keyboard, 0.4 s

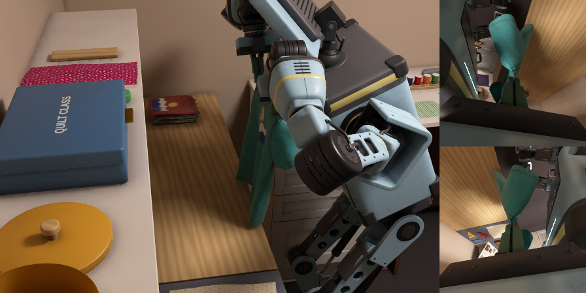R 111 610 1399, 9 90 -43, 99 -1 17, 2. L 140 608 1189, -6 89 45, -99 2 -17, 2. Base. Camera 990, 0 52 86, 100 1 0

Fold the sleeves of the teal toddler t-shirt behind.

R> d17 r1 s5 i1 l8 x1 L> d18 r1 s5 i2 l8 x2
